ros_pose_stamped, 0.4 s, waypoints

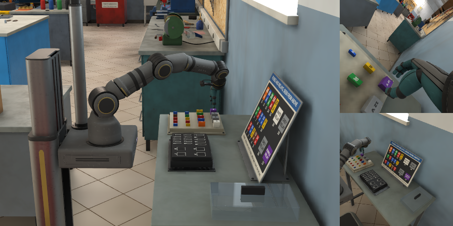R 522 364 52, 0 0 -100, 0 100 0, 38, tips 13 14 104, 20 65 105, 5 65 105. Base. Camera 313 -1685 681, 0 95 -31, 100 0 1
pose: {position: {x: 0.5221, y: 0.3640, z: 0.0522}, orientation: {x: 0.002, y: 1.000, z: 0.000, w: 0.001}}
gripper: {position: 0.0384}
thumb: {thumb_x: 0.0127, thumb_y: 0.0140, thumb_z: 0.1042}
index: {index_x: 0.0198, index_y: 0.0646, index_z: 0.1050}
middle: {middle_x: 0.0052, middle_y: 0.0654, middle_z: 0.1050}
base: {forward: 0.0000, left: 0.0000, turn_left: 0.000}

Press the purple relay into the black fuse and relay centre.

pose: {position: {x: 0.5223, y: 0.3655, z: 0.0251}, orientation: {x: 0.000, y: 1.000, z: 0.000, w: 0.001}}
gripper: {position: 0.0388}
thumb: {thumb_x: 0.0128, thumb_y: 0.0136, thumb_z: 0.1042}
index: {index_x: 0.0198, index_y: 0.0641, index_z: 0.1051}
middle: {middle_x: 0.0052, middle_y: 0.0652, middle_z: 0.1054}
